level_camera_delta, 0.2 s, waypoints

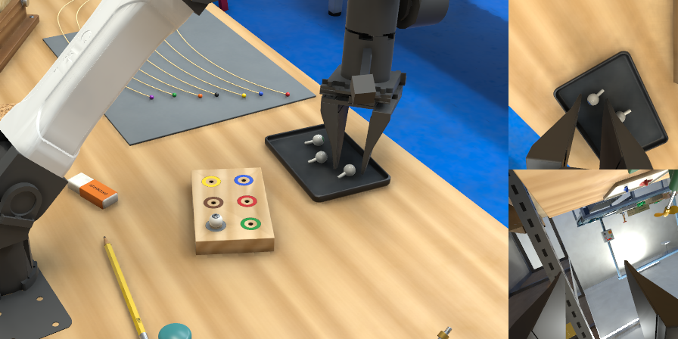R 276 428 220, 64 22 73, -72 -15 68, 75. L 121 527 817, -3 98 -18, -96 2 29, 29. Camera 548, 1 55 83, 100 -2 0

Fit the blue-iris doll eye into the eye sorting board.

L500500501501500500500
